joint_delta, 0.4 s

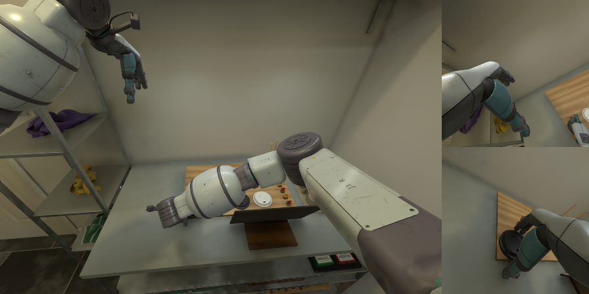R joints 88 12 -117 96 33 -88 127, 645 68 30, 14 -6 -99, 89 -42 15, 108, tips 21 -6 153, 34 122 154, 9 122 155. L joints 90 39 -46 100 56 -103 43, 743 196 562, 0 0 -100, -100 0 0, 119, tips 22 14 152, 30 -130 154, 6 -130 154. Torso joints 550. Base. Camera 139 -10 746, 81 -10 -58, -12 -99 0

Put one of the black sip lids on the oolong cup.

R500500500500500500500474t500515500i500486500m500487500 B500500500
